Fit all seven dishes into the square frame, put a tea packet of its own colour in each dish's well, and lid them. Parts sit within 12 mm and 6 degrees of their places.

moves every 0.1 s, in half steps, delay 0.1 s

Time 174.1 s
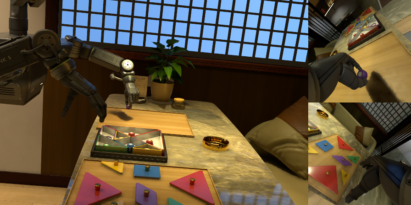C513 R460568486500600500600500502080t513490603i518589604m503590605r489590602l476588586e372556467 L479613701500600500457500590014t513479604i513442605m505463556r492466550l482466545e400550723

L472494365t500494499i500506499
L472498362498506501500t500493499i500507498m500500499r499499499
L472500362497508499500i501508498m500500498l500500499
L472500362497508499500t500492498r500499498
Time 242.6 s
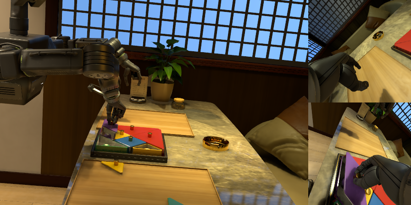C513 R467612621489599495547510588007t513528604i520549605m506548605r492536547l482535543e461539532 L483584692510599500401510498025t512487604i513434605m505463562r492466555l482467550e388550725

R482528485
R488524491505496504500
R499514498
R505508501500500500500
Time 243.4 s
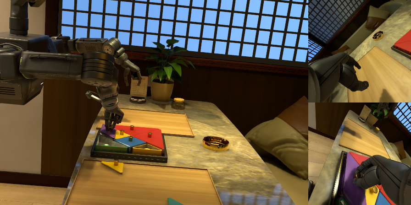C513 R465618620492600500544504590007t513528604i520549605m506548605r492536547l482535543e461545529 L483584692510599500401510498025t512487604i513434605m505463562r492466555l482467550e388550725

R493504497506500487500
R495502499
hold
hold
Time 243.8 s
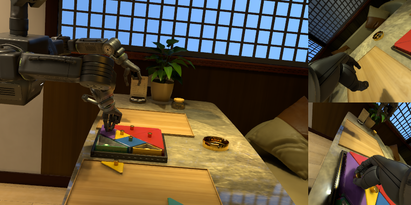C513 R465619620498600502544499590007t513528604i520549605m506548605r492536547l482535543e461546528 L483584692510599500401510498025t512487604i513434605m505463562r492466555l482467550e388550725

hold
Rt500506498i499498499m500496498
Rt500499500i500499500m500499500
Ri500501500m500501500
Rt500499500i500502500m500502500
Rt500498500i500503500m500503500
Rt500497500i500503500m500503500
Rt500491500i500508500m500511500r500500502l500499503
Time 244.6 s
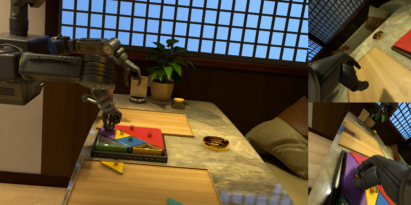C513 R465619620497600502544499590013t513525604i520552605m506551605r492536547l482535543e461546528 L483584692510599500401510498025t512487604i513434605m505463562r492466555l482467550e388550725

Rt500484500i500513500m500515500r500499503
Rt499484499m500512500r500498506l501498505
Rt499487499l500500503
Rt500497500r500500503l500500501
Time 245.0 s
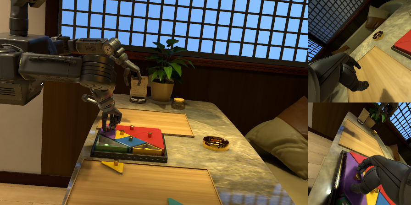C513 R465619620497600502544499590043t512509604i520565606m506564605r492534553l482534548e461546528 L483584692510599500401510498025t512487604i513434605m505463562r492466555l482467550e388550725

Rt500504501r500500502l500500501
Rt500506501r500500502
Rt500505500l500500501
Rt500504500i499497500m500498500l501499502
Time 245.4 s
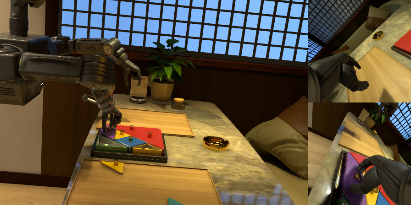C513 R465619620497600502544499590040t513513605i520565606m506565605r492534555l482534549e461546528 L483584692510599500401510498025t512487604i513434605m505463562r492466555l482467550e388550725

Rt501509499i499495499m500495499r500500499l501500500
R499498498t501513498i499493499m500493499r500500497l500500498
Rt500499500i500502500m500502500r500500501l500500501
R499490498m500504501l500500501
R496480498r500500502
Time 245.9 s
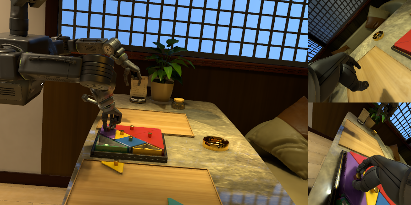C513 R465619620497600502544499590030t513519604i520562605m506562605r492534555l482533549e461546528 L483584692510599500401510498025t512487604i513434605m505463562r492466555l482467550e388550725

R499464494l500500501
R500448488
R507444465500502500500
R512452432499504498500
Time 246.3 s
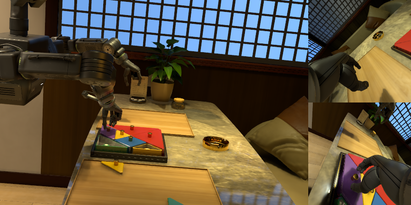C513 R465612619497600502544499590037t513514604i520564605m506564605r492534556l482533550e460540526 L483584692510599500401510498025t512487604i513434605m505463562r492466555l482467550e388550725

R520466394499506498500e463464405
R526480370499508498500e450470387
R529490359499508498500e439478380
R528498354497508499500e430482386
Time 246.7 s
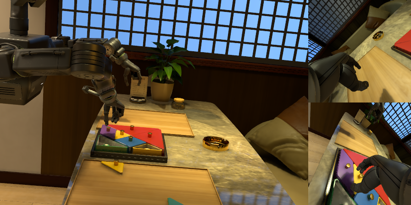C513 R469607602499600502547499588037t513514604i520564605m506564605r492534556l482533550e453535508 L483584692510599500401510498025t512487604i513434605m505463562r492466555l482467550e388550725

R530500353497508499500e423486392
R530500353497508499500e415500395
R530502353497508499500e410520398
R530508353497508499500e407540405
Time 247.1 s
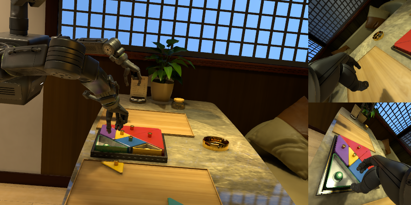C513 R475607578500600501552499586037t513514604i520564605m506564605r492534556l482533550e439535489 L483584692510599500401510498025t512487604i513434605m505463562r492466555l482467550e388550725

R527524367497508499500e419546425
R521544396497506499500
R513558433
R505562466
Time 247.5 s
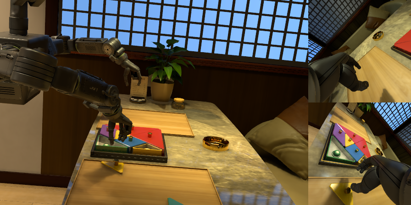C513 R479611557500600501555499584037t513514604i520564605m506564605r492534556l482533550e428542479 L483583692510599500401510498025t512487604i513434605m505463562r492466555l482467550e388549725

R502554487e505532501
R498540497e507528503
R499524498e503524501
R499512498
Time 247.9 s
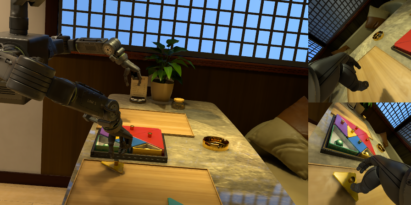C513 R480620554500600500555500583037t513514604i520564605m506564605r492534556l482533550e428547479 L483584692510599500401510498025t512487604i513434605m505463562r492466555l482467550e388549725

hold
hold
hold
R497508499500502500500t500506500i500495500m500495500
R496516498
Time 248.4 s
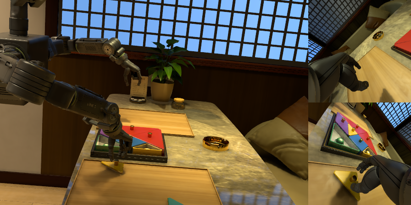C513 R480621554500600500555500583037t513514604i520564605m506564605r492534556l482533550e428548479 L483584692510599500401510498025t512487604i513434605m505463562r492466555l482467550e388550725

R496524498t500505500i500495500m500495500
R497526499499502498500t500504500i500495500m500495500
R497522499t500504500i500495500m500495500
R500516500t500504500i500495500m500495500
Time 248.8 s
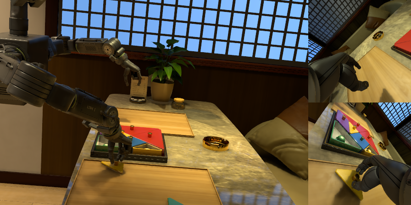C513 R480625554500600500556500583023t513521605i520557605m506557605r492534556l482533550e429550479 L483584692510599500401510498025t512487604i513434605m505463562r492466555l482467550e388550725

Rt500504500i500495500m500495500
Rt500504500i500495500m500495500
Rt500505500i500495500m500495500
Rt500505500i500496500m500496500
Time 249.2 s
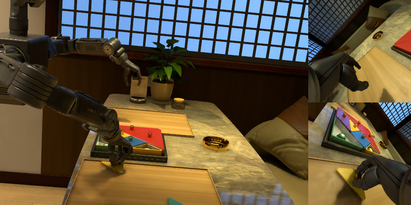C513 R480627554500600499557500582013t513525605i520551605m506551605r492534556l482533550e429550479 L483584692510599500401510498025t512487604i513434605m505463562r492466555l482467550e388550725

Rt500505500i500499500m500499500
Rt500504499i500498499m500498499
Rt500509497i499495498m499495498r500500498l500500498
Rt501513495i499493497m499493496
R497494499t501513495r500500497l501500498
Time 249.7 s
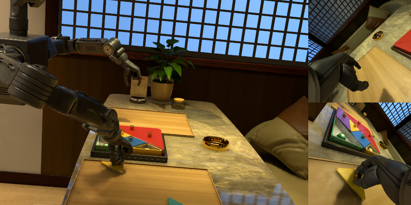C513 R480627554500600499557500582008t513528604i520549605m505549605r492534554l482533549e429550479 L483584692510599500401510498025t512487604i513434605m505463562r492466555l482467550e388550725

R497484499t501513496i499493498m500493497l501501498
R497468499t501513496r500500498
R497450499i498493498r500500498l500500498
R497426499r500500498l500500498
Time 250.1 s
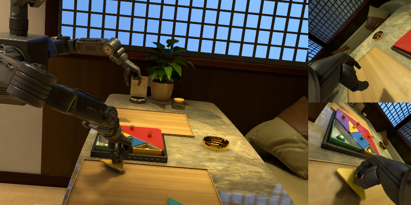C513 R480622554501600499556500583007t513528604i520548605m505549605r492534552l482534547e428549478 L483584692510599500401510498025t512487604i513434605m505463562r492466555l482467550e388550725

R502408503500498500500e487462494
R516404523499486503500r500500498l500500498
R535414546498472504500
R554440573496460505500
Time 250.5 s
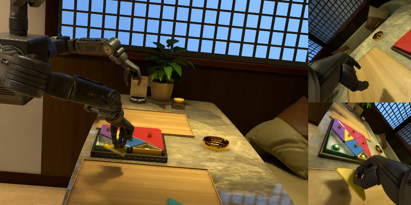C513 R482608557500600499551501586008t513528604i520548605m505548605r492534549l482534544e429542480 L483583692510599500401510498025t512487604i513434605m505463562r492466555l482467550e388550725

R566464589495450503500r500501498l500501499
R564484590495444503500
R557492582495438503500
R557498582497438502500
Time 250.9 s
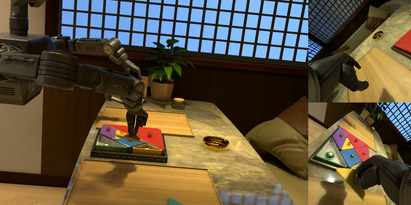C513 R493603571498600494522506597008t513528604i520548605m505548605r492535548l482535543e445542494 L483584692510599500401510498025t512487604i513434605m505463562r492466555l482467550e388550725

R559502586496442500500r499501499e579526618
R563510588496448500500e572528630
R557518582495456499500e559528628
R541530559497468499500e539532598
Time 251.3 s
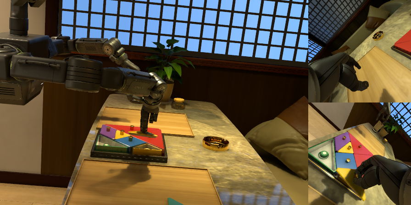C513 R504605586499600491490509599008t513528604i520548605m505548605r491535547l482535543e457547515 L483584692510599500401510498025t512487604i513434605m505463562r492466555l482467550e388550725

R522538533499480498500
R509536511
R503528501501496497500
R499516498
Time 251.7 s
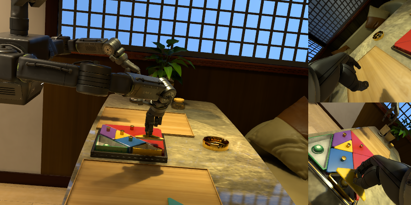C513 R507611590500600491482509598008t513528604i520548605m505548605r491535547l482535543e460551523 L483584692510599500401510498025t512487604i513434605m505463562r492466555l482467550e388550725

hold
R497500499499500498500
hold
R498498497
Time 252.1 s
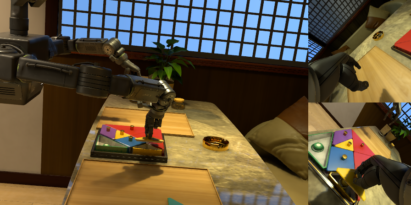C513 R507612590500600490481509598008t513528604i520548605m505548605r491535547l482535543e460552523 L483584692510599500401510498025t512487604i513434605m505463562r492466555l482467550e388550725

hold
hold
hold
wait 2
R494516487494498506500
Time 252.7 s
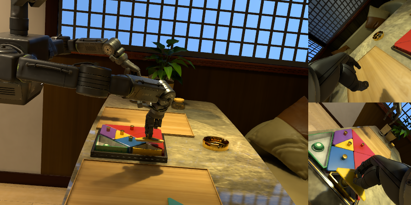C513 R507612590500600490481510598008t513528604i520548605m505548605r491535547l482535543e460552523 L483584692510599500401510498025t512487604i513434605m505463562r492466555l482467550e388550725

R491532477489496509500
R492536479489496509500
R494528487
R497516499
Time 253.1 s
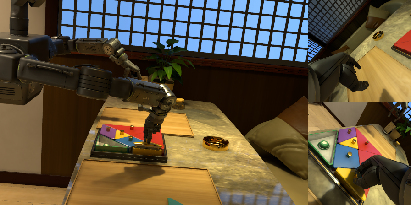C513 R506617587496599485479514597008t513528604i520548605m505548605r491535547l482535543e460554524 L483584692510599500401510498025t512487604i513434605m505463562r492466555l482467550e388550725

R498508508
R497504507504500500500
R498504501510500501500
R498506497514500501500t501515495m500496498r500501500
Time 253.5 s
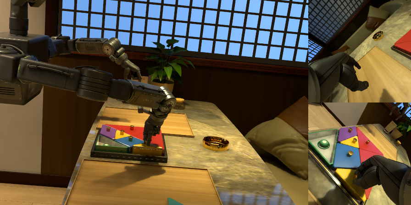C513 R506618588496599487479512597008t513527605i520547605m505547605r491535547l482535543e460556525 L483584692510599500401510498025t512487604i513434605m505463562r492466555l482467550e388550725

R499506494514500501500
hold
hold
R498502497502500499500
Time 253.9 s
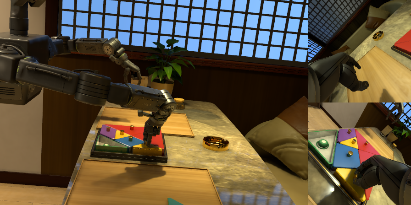C513 R506619588496600493479506598008t513527605i520548605m506548605r491536547l482535543e460558523 L483584692510599500401510498025t512487604i513434605m505463562r492466555l482467550e388550725

hold
R498502497
hold
Rt500508498i500497499m500497499
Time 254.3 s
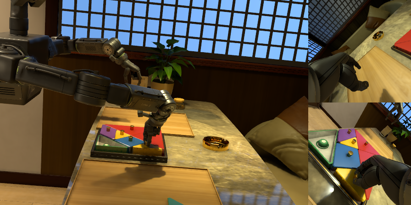C513 R506619588496600494479505598008t513527605i520548605m506548605r491536547l482535543e460558522 L483584692510599500401510498025t512487604i513434605m505463562r492466555l482467550e388550725

Rt500499500i500499500m500499500
Ri500501500m500501500
Rt500499500i500502500m500502500
Rt500499500i500503500m500503500
Rt500498499i500504500m500504500
Rt500492499i500512500m500511500r500498502l500500501
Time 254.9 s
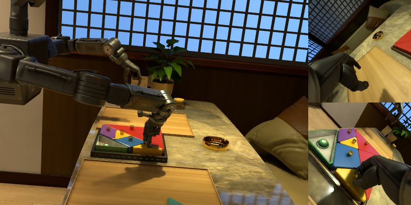C513 R506619588496600494479505598012t513525605i520549605m505550604r491536547l482535543e460558522 L483584692510599500401510498025t512487604i513434605m505463562r492466555l482467550e388550725

Rt500488500i500519500m500518501r500498503l501498503
Rt500491501i500519500m500518501r500499506l500498504
Rt500496500i499515499m499515500r500499505l500499502
Ri500507500l500500501
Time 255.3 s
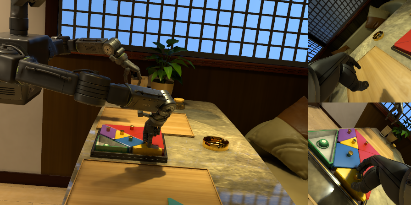C513 R506619588496600494479505598040t513514605i520568605m505565604r491534552l482533547e460558522 L483584692510599500401510498025t512487604i513434605m505463562r492466555l482467550e388550725

Ri500497501m500507501r500500502l501500501
R497500499i501493501m500503502r500500502
Ri500492501m500501502l500500501
R498494497i500494500m500499501l500500501
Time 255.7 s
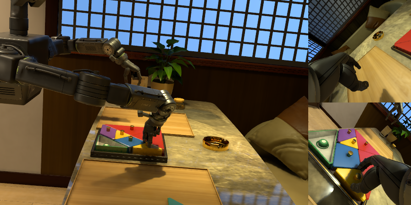C513 R506618588496600494479505598042t513514604i520567605m505571604r492534555l482533548e460558522 L483584692510599500401510498025t512487604i513434605m505463562r492466555l482467550e388550725

R498482497i500498500m500499501l500500501e504486502
R498466497500502500500m501497501l500500501e499476494
R499446494500508500500i500501500m501495500l500500501e500468488
R504440472500524500500e489462462
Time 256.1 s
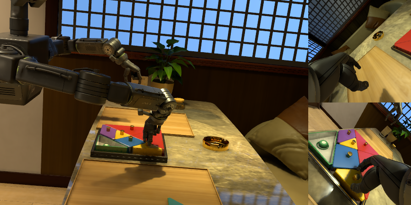C513 R506615588496600494479505598039t513514604i520564605m505569606r492534555l482533549e459554521 L483584692510599500401510498025t512487604i513434605m505463562r492466555l482467550e388550725

R514446438502542499500l501500501e479464435
R522460402502558499500m500499500e466470413
R529476375503568498500e455476403
R533488358503572498500e444484401
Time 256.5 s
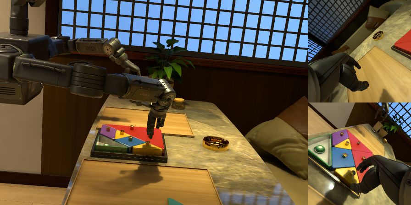C513 R509607577495600495504505600038t513514604i520564605m506565605r492534556l482533550e454549508 L483584692510599500401510498025t512487604i513434605m505463562r492466555l482467550e388550725

R535494350502572496500e442488409
R536496344501570497500e442490420
R537498342501568497500e448492433
R537500342501568497500e449494442
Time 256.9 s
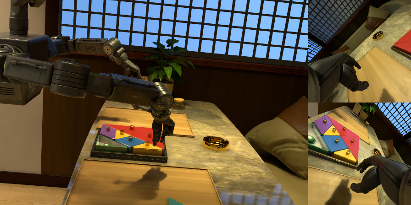C513 R515606552495600499545503589038t513514604i520564605m506565605r492534556l482533550e445547493 L483584692510599500401510498025t512487604i513434605m505463562r492466555l482467550e388550725

R537500342501570497500e455492453
R537500342498570497500e464492464
R537498342498570497500e471496471
R538498346498570497500e479498480
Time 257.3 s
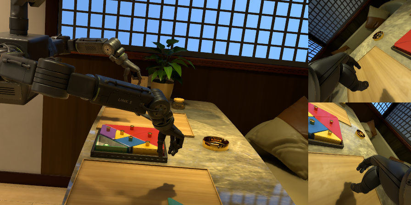C513 R522606526497600501576502565038t513514604i520564605m506565605r492534556l482533550e437546486 L483584692510599500401510498025t512487604i513434605m505463562r492466555l482467550e388550725

R537498349498570497500e486498488
R536504352498572497500e496494498
R536510352498574497500
R531524371495570496500
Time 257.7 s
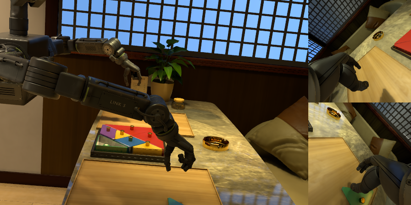C513 R529607500498600502596501528038t513514604i520564605m506565605r492534556l482533550e436545484 L483584692510599500401510498025t512487604i513434605m505463562r492466555l482467550e388550725

R523542404496560498500
R514554442496542498500
R508560474496524498500
R502556492497510499500
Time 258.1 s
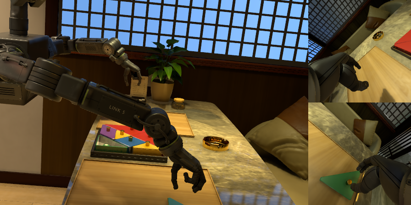C513 R533614484500600501600500496038t513514604i520564605m506565605r492534556l482533550e438548486 L483584692510599500401510498025t512487604i513434605m505463562r492466555l482467550e388550725

R500544500
R498528501
hold
hold
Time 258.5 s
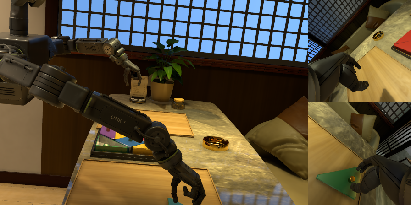C513 R533621484500600500600500493038t513514604i520564605m506565605r492534556l482533550e440551488 L483584692510599500401510498025t512487604i513434605m505463562r492466555l482467550e388550725

hold
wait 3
R498498504
hold
hold
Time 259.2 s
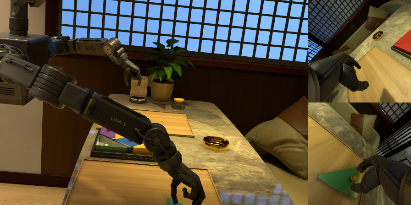C513 R533621484500600500600500493038t513514604i520564605m506565605r492534556l482533550e440551488 L483584692510599500401510498025t512487604i513434605m505463562r492466555l482467550e388550725

hold
hold
R497508502t500504500i500495500m500495500
R495516503500498500500
R493524504t500504500i500495500m500494500
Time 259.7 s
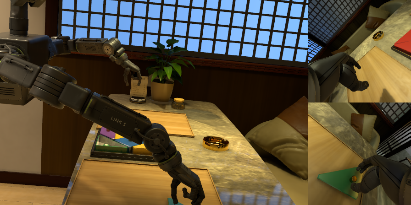C513 R533622484500600500600500494032t513517604i520561605m506562605r492534556l482533550e440552488 L483584692510599500401510498025t512487604i513434605m505463562r492466555l482467550e388550725

R495526503t500504500i500495500m500494500
R497522502i500495500m500494500
R498516501t500504500i500495500m500494500
Rt500504500i500495500m500494500
